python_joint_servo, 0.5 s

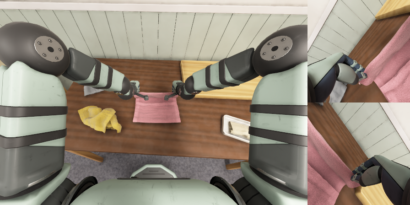R joints 131 7 24 112 23 28 -3, 565 -121 103, 20 0 -98, 98 7 20, 1, tips 12 30 105, 18 44 106, 3 43 106, -11 39 102. L joints 131 1 24 111 24 26 4, 563 97 104, 19 0 -98, -98 7 -19, 0, tips 13 -29 104, 18 -42 105, 4 -41 107, -10 -38 102. Torso joints 701. Base. Head 0 55. Camera 127 0 623, 57 0 -82, 0 -100 0
right.servo_j([2.279, 0.129, 0.420, 1.947, 0.398, 0.482, -0.049])
right.gripper.move(0.001)
right.move_thumb(0.012, 0.030, 0.105)
right.move_index(0.018, 0.044, 0.106)
right.move_middle(0.003, 0.043, 0.106)
right.move_ring(-0.011, 0.039, 0.102)
left.servo_j([2.294, 0.018, 0.420, 1.931, 0.413, 0.451, 0.065])
left.gripper.move(0.000)
left.move_thumb(0.013, -0.029, 0.104)
left.move_index(0.018, -0.042, 0.105)
left.move_middle(0.004, -0.041, 0.107)
left.move_ring(-0.010, -0.038, 0.102)
torso.move(0.701)
base.move(0.000, 0.000, 0.000)
head.move(0.001, 0.961)

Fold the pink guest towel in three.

right.servo_j([2.293, 0.109, 0.427, 2.125, 0.461, 0.684, 0.065])
right.gripper.move(0.000)
right.move_thumb(0.017, 0.066, 0.084)
right.move_index(0.016, 0.020, 0.094)
right.move_middle(0.004, 0.031, 0.099)
right.move_ring(-0.010, 0.039, 0.102)
left.servo_j([2.315, -0.018, 0.442, 2.107, 0.499, 0.642, 0.208])
left.move_thumb(0.017, -0.063, 0.086)
left.move_index(0.015, -0.022, 0.094)
left.move_middle(0.004, -0.028, 0.098)
